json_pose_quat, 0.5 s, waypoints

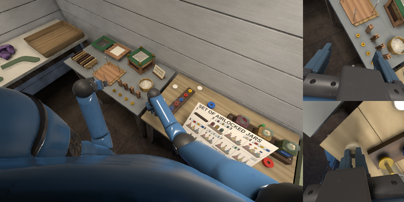R 485 100 65, 0 0 -100, 60 -80 0, 13. L 447 428 317, 58 33 -74, 50 -87 0, 94. Base. Camera 95 17 887, 49 12 -86, 24 -97 0
{"right": {"position": [0.485, 0.100, 0.065], "rotation": [0.002, -0.949, -0.314, -0.002], "gripper": 0.013}, "left": {"position": [0.447, 0.428, 0.317], "rotation": [0.092, -0.902, -0.240, -0.346], "gripper": 0.094}, "base": [0.000, 0.000, 0.000]}

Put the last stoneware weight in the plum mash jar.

{"right": {"position": [0.557, -0.041, 0.153], "rotation": [0.002, -0.986, -0.165, -0.007], "gripper": 0.009}, "left": {"position": [0.447, 0.427, 0.317]}}
